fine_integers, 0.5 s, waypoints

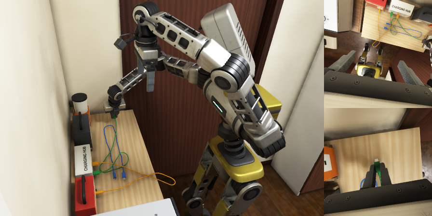R 460 -479 892, 2 -34 -94, -100 -8 0, 13. L 403 -14 1368, 0 0 -100, 0 -100 0, 110. Base. Camera 598 716 1777, -27 -77 -57, -95 30 5
45969,-47926,89190,21134,-19566,3701,1276,40322,-1354,136845,-31414,2,-4,11000,0,0,0

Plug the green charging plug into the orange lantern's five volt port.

49655,-49139,89948,27097,-11955,4746,0,40291,-1351,136860,-31413,2,-10,11000,5,1,1
